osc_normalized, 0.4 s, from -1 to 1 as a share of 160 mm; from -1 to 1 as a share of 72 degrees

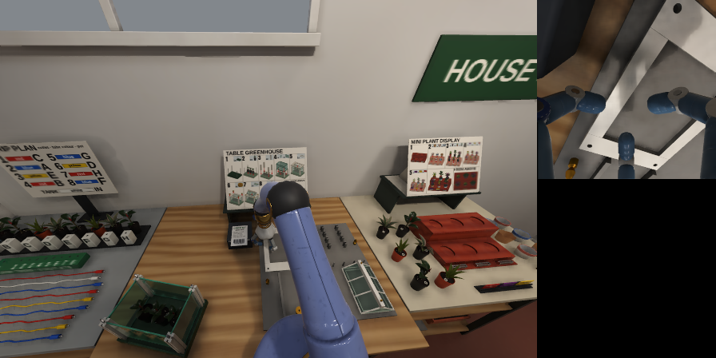R 547 99 46, 0 -8 -100, -1 -100 8, 47, tips 0 -31 133, 27 16 133, -27 16 133. Base. Camera 27 143 806, 81 -8 -58, -9 -100 0

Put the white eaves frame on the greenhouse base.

[-0.005, 0.004, -0.181, 0.006, 0.002, 0.000, 0.34, 0.000, 0.000, 0.000, 0.000, 0.000, 0.000, 0.000, 0.000, 0.000, 0.000, 0.000, 0.000]
